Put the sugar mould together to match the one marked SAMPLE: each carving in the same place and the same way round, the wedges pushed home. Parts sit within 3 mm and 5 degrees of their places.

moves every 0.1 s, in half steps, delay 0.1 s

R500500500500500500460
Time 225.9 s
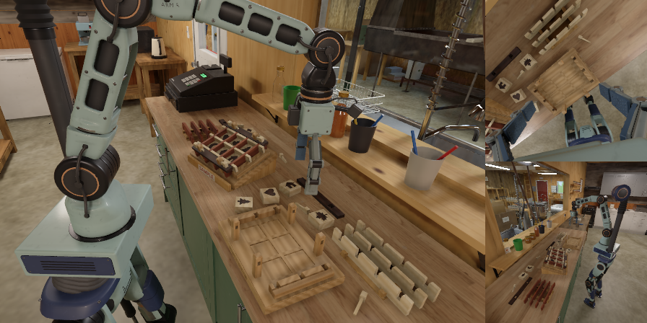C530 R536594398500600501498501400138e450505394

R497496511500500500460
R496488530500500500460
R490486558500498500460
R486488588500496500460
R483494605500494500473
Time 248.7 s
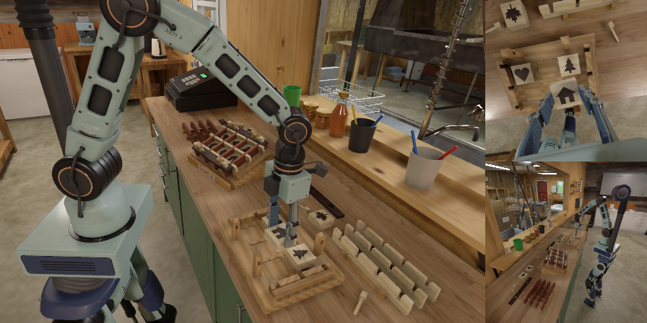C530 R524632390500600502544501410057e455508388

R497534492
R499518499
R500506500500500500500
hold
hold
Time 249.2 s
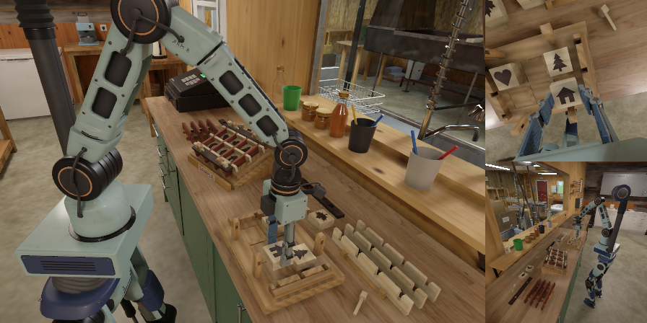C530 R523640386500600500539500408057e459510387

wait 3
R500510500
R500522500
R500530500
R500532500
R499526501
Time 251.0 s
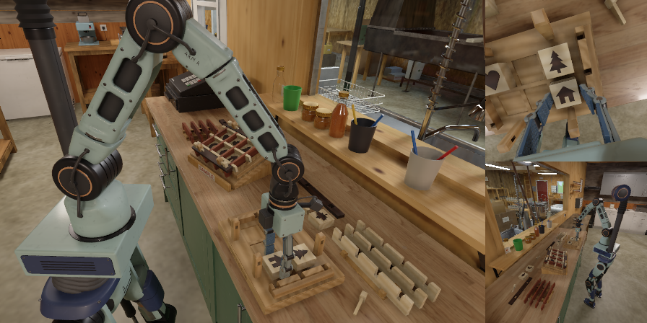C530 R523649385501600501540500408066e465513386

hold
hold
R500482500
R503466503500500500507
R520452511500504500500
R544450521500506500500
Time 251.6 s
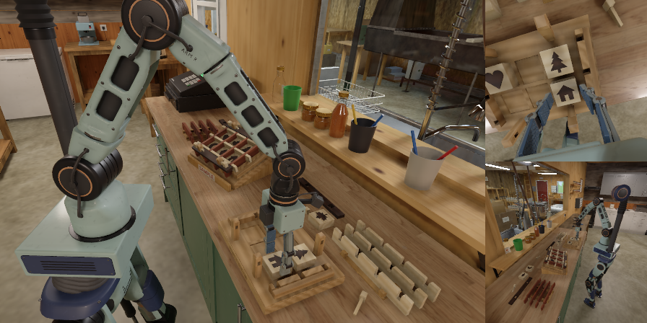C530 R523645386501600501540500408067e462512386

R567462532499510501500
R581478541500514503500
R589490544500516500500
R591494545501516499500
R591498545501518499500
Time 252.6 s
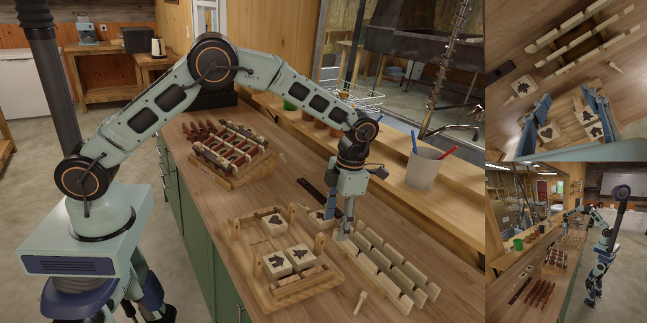C530 R566636407499600500513500401072e486533398

R554512525501506499500
R533512515
R514506506
R504502501500500497500
hold
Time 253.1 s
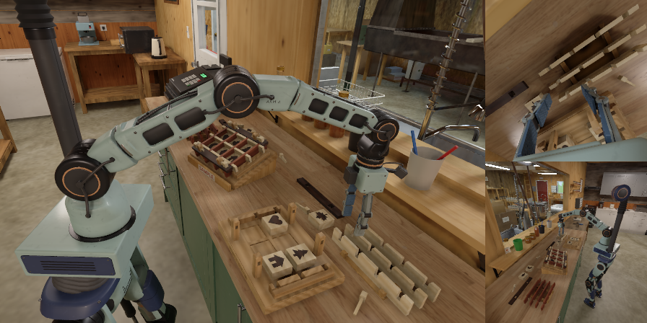C530 R579639413499600501508501400072e495547402

hold
B500500504
B500500515
B500500530
B500500545
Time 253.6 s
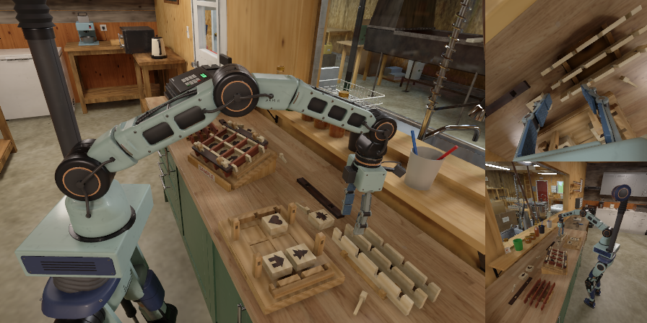C530 R578639416500600501510501400072e494546403

B500500557
B500500565
B500500568
B500500567
B500500563
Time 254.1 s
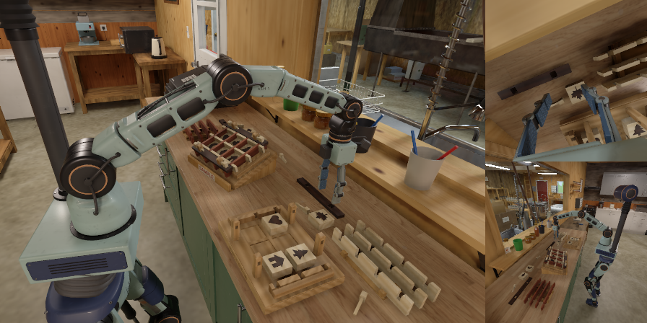C530 R569639453500600501531501405072e490546422

B500500554
B500500542
B500500527
B500500512
B500501502
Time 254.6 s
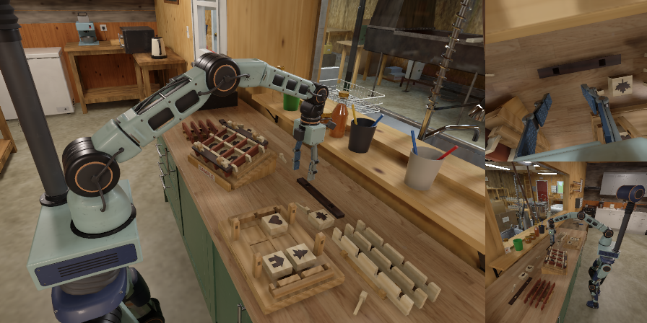C530 R555639481500600500548500412072e483546436

B500504499
B501507500
B501510500
B501513500
B501516500
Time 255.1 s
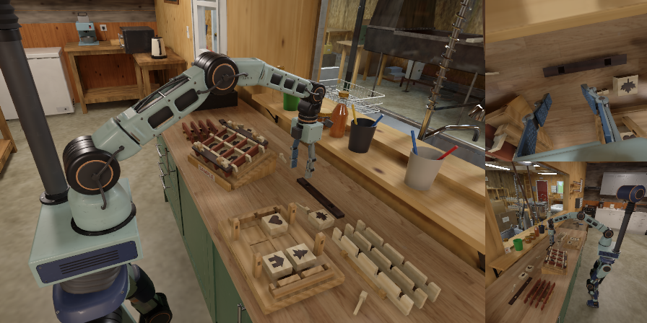C530 R554639484500600501548501413072e482546439

B502519500
B502521500
B502524500
B502526501
B502528501
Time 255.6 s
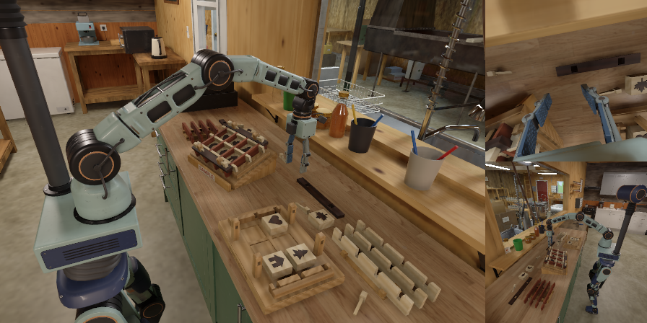C530 R550639496500600501548501412072e477546452

B502530500
B503532500
B503534500
B503535500
B503536500
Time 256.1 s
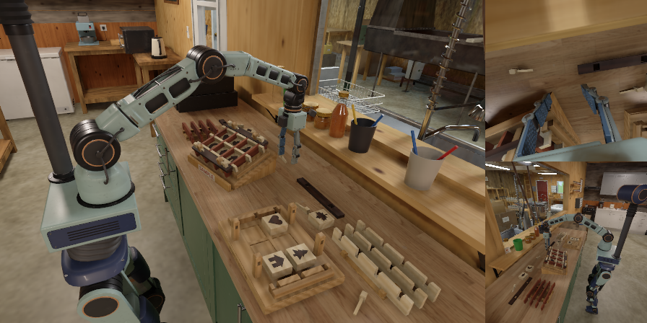C530 R545639511500600501549501413072e473546466

B503537500
B503538500
B503538500
B503539500
B503540500
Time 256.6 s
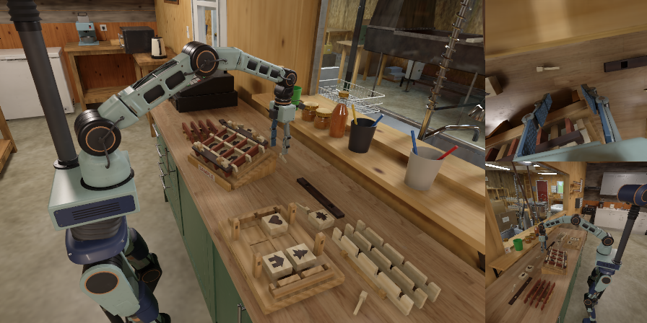C530 R538639530500600501549501413072e466546485

B503539500
B504538500
B504537500
B503537500
B502536500
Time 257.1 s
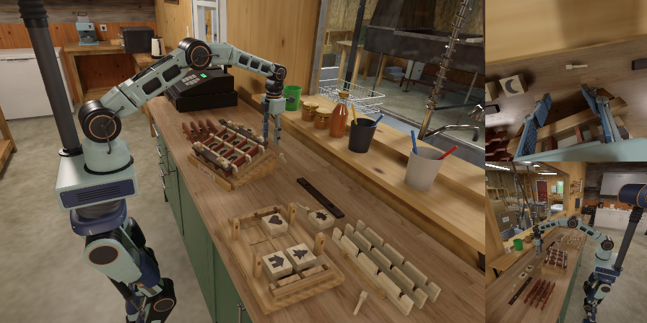C530 R531639551500600501549501413072e459546506

B503535500
B503533501
B503531501
B502530500
B502528500
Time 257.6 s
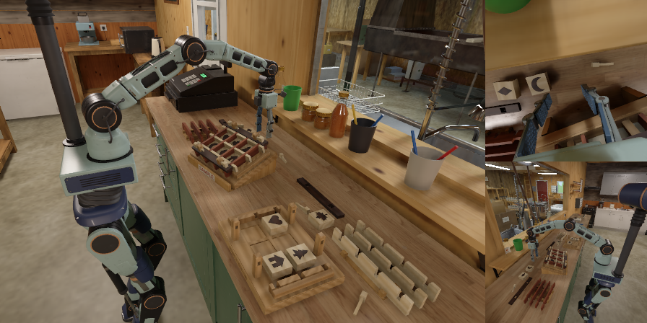C530 R525639569500600501549501413072e453546524

B502525500
B502523500
B502520500
B502518500
B501515500
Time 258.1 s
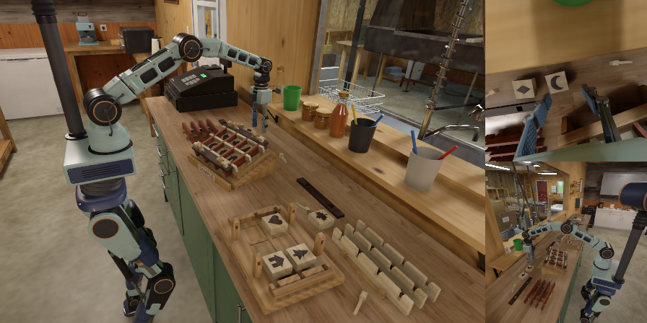C530 R520639582500600500549501413072e449546536

B501512500
B501509500
B500506500
B500504500
hold
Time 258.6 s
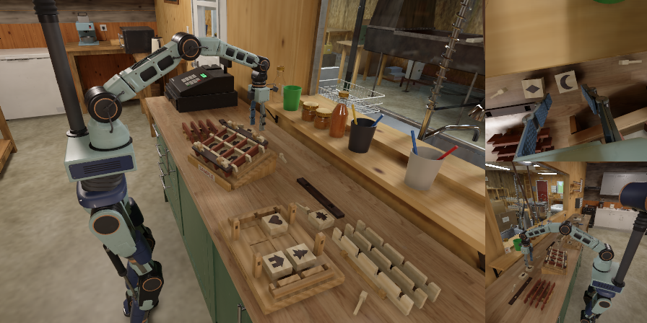C530 R518639588500600500549501413072e447546542

hold
hold
hold
hold
R503512494
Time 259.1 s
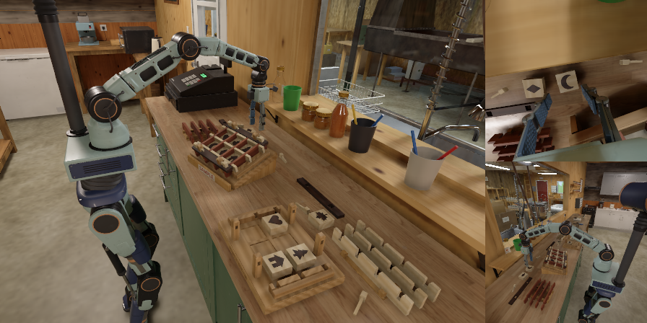C530 R518639588500600501549501413072e446546543

R506524492
R504530493
R501528499
R500516500
hold
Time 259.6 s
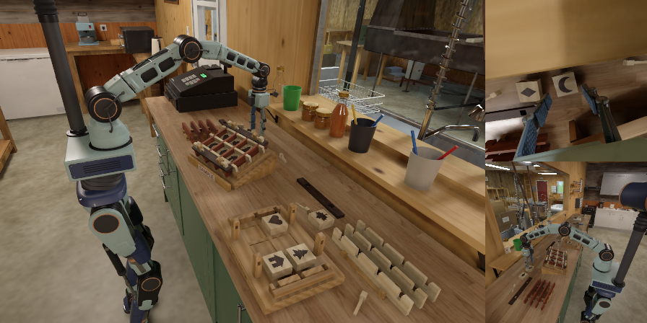C530 R519645587500600501549501413072e448548543

hold
R499510499500502500500
R499524499
R499538499500502500500
R499544499
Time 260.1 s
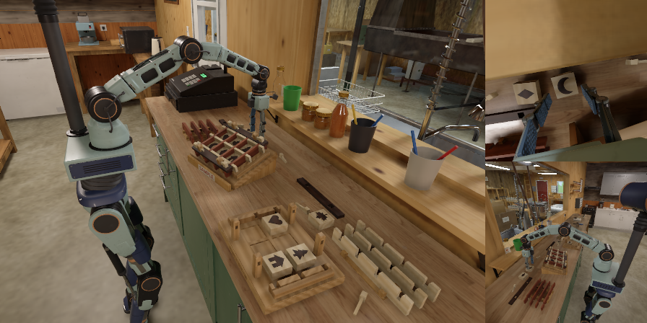C530 R519649587500600501548501412072e448549543

R499538499
R501524501
R500512500
hold
hold
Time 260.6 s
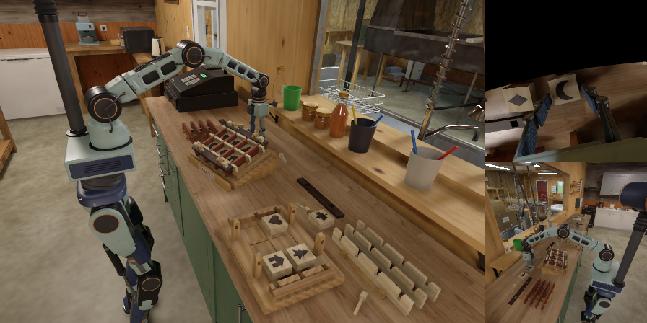C530 R518656586500600500547501412072e450553544

R500498500500500500476
hold
hold
hold
hold
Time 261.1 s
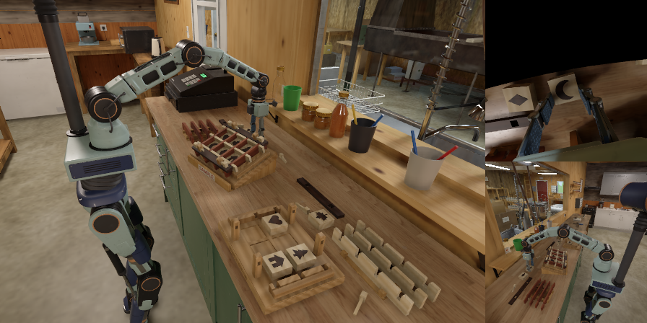C530 R518656586500600500547501412057e449553544

hold
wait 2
R500480500
R500454500
R500424494
R499404490
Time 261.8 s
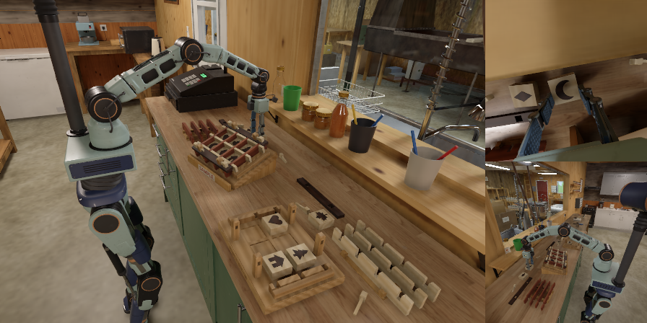C530 R518649586500600501547501412057e449550543

R499394482500502500500
R499396473
R497402460
R497410446
R496422428499502501500
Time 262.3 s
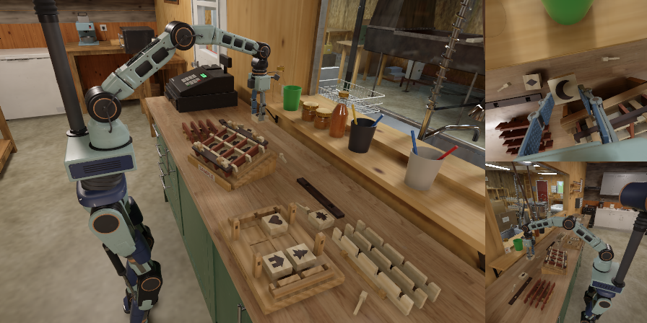C530 R518621579501600501547501412057e443537537

R494438415
R494458404
R493476397
R491490393499502501500
R493496391
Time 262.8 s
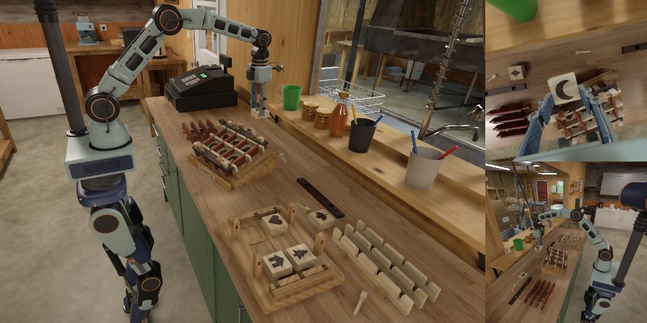C530 R516609553500600501546500411057e436523524

R493498391499502501500
R493500391
R493500391500502500500
R493500394500502500500
R494498393
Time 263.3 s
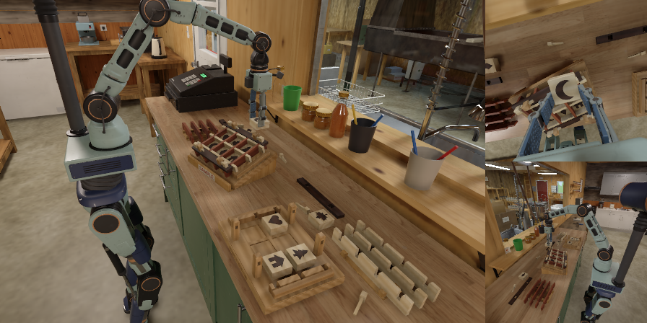C530 R514609523500600501544501410057e431516511

R494500393499502501500
R491500393
R493500391500502500500
R493498391
R494500393497502500500
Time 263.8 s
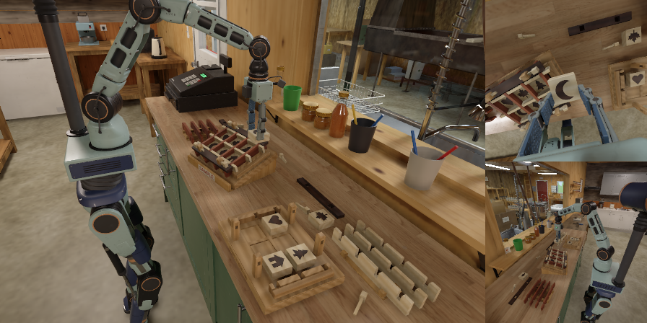C530 R512609494500600501543501410057e428513501

R493500391497502500500
R491500393
R493500391500502500500
R493500391
R493500391499502499500
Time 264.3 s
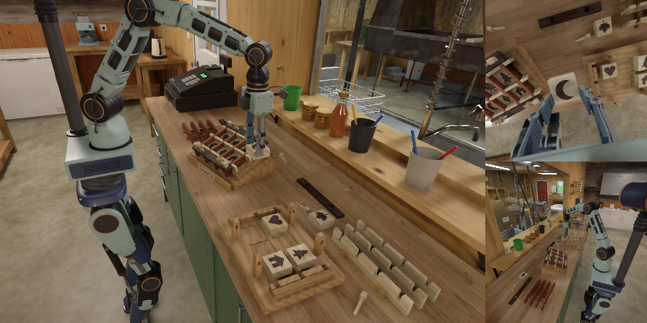C530 R510609464500600501542501409057e429514490

R493502391499502499500
R493506394
R493516397499502501500
R493530400
R494546407
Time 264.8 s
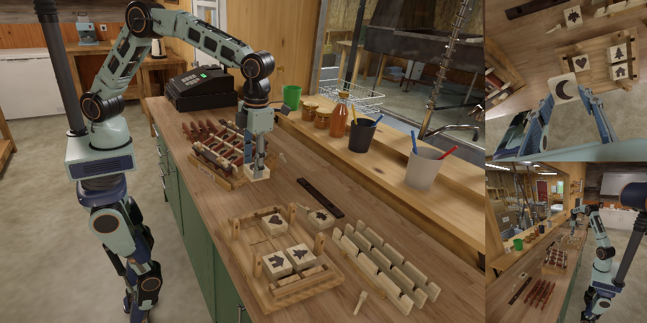C530 R507611434500600501540501408057e433520478

R494568421
R497584438499502499500
R498592462
R500586483
R499566496
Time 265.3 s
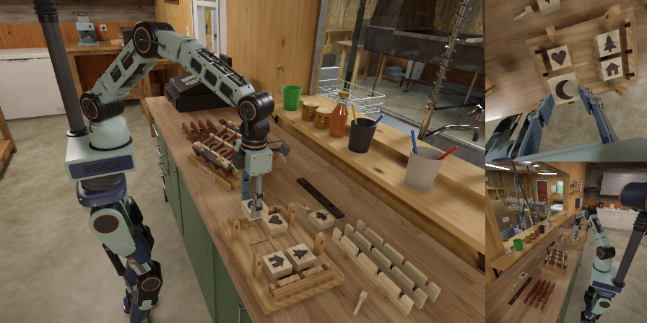C530 R506635417500600500539501408057e441533465

R500542500
R500520500
hold
hold
hold
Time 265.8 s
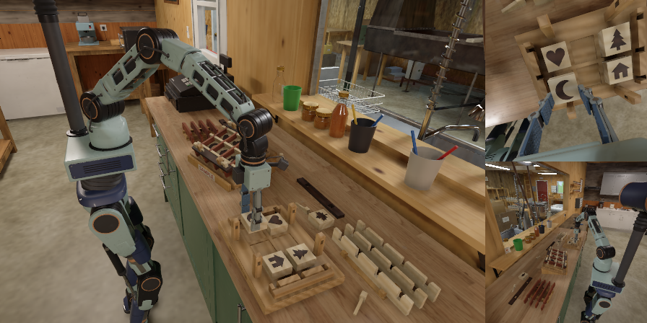C530 R506640416500600500539500408057e442535465

hold
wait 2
R499510501
R500522500
R500530500
R499530499
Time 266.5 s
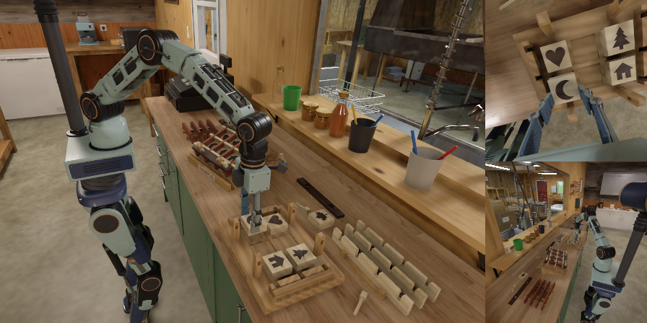C530 R506643416500600500539500408057e442536464

R499526499
R500518500
R500510500
R497506500
hold
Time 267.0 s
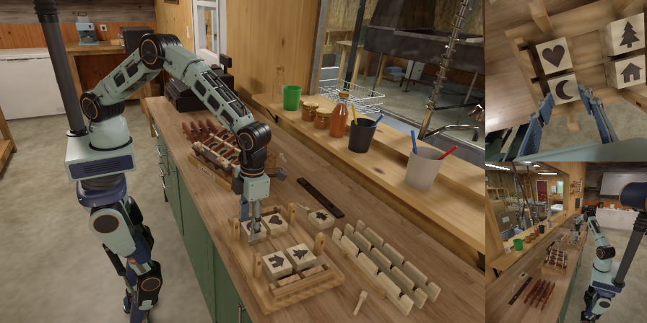C530 R506649416500600500539500408057e444538463

hold
hold
R497500500500500500510
R497500500500500500508
hold
hold
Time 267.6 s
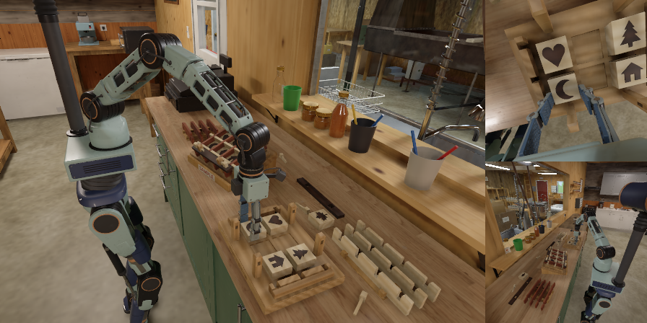C530 R506649416501600500540500408065e443538463

hold
hold
R500482500
R500460500500500500507
R501432504
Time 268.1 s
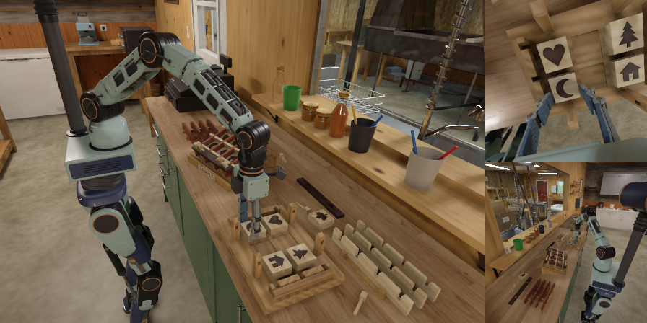C530 R506646416501600500539500408065e443537463

R499414513
R500404528
R502406547
R502422569501502501500
R500440588
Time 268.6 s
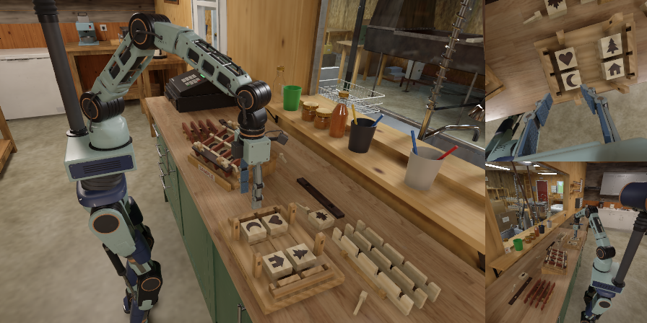C530 R506623424501600500539499408072e437527470

R499460598
R500474605
R500488607501502501500
R500498607
R502500609
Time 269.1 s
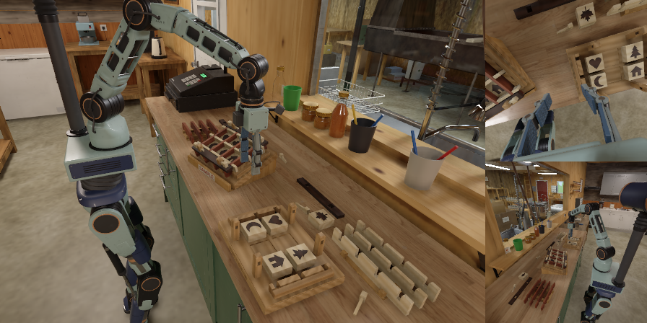C530 R506615455500600500538500408072e429515486

R500500610
R500500610500502500500
R500500610
R502500609
R502500609
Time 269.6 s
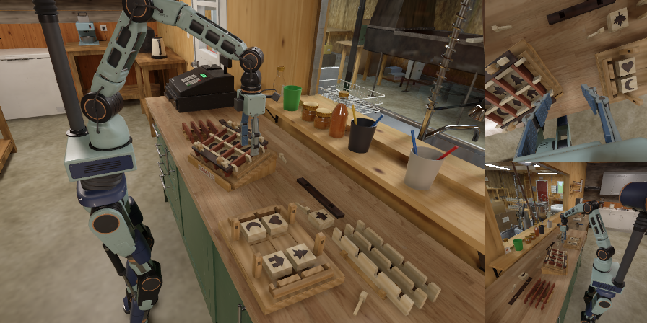C530 R506615483501600500537499407072e426512496

R500500610
R500500607503502500500
R500500607
R502500609
R500500610500502500500
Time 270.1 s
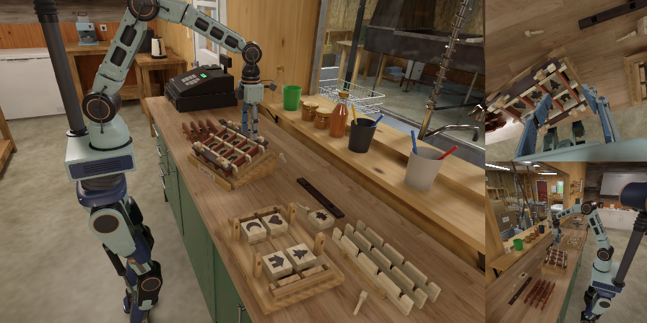C530 R506615513500600500536500407072e425511505

R500502610
R500500610
R500500607
R500500607
R502500609501502499500
